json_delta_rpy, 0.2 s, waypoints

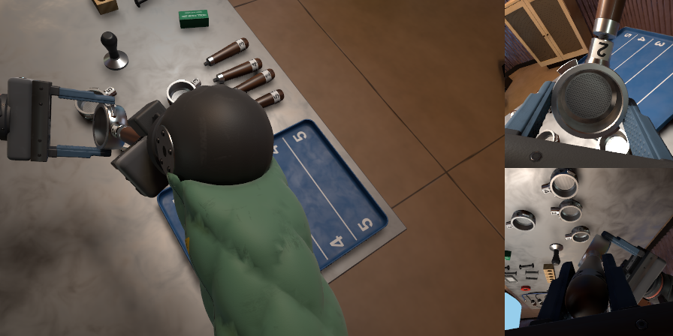R 751 104 300, -6 59 -81, -99 -16 -4, 29. L 731 212 224, 81 -50 -32, -58 -56 -59, 69. Camera 679 -119 708, 35 26 -90, 76 -65 11

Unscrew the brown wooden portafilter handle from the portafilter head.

{"right": {"position": {"x": 0.9, "y": 0.5, "z": 2.0}, "rotation": {"roll": -0.8, "pitch": -23.4, "yaw": 20.0}, "grip": 0.00}, "left": {"position": {"x": 0.5, "y": -1.1, "z": -0.1}, "rotation": {"roll": 0.4, "pitch": 0.1, "yaw": 0.0}, "grip": 0.54}}
